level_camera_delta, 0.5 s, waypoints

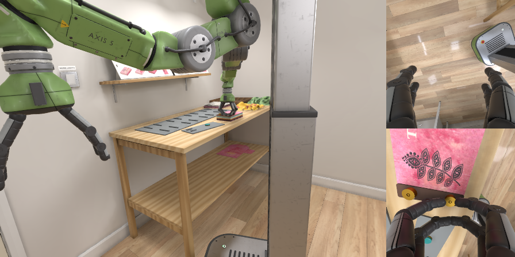R 206 286 1351, -5 99 -9, 88 0 -48, 14, tips 19 -15 131, 18 15 131, -18 5 129, -18 -5 129. L -243 129 327, 0 100 0, 80 0 61, 126, tips 18 74 147, 18 -74 147, -18 -74 147, -18 74 147. Base. Camera 324, -2 25 97, 100 7 0

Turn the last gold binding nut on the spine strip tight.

R497501502500521500486t499519486i499472480m500476481r500524481 L500500500 B500500500
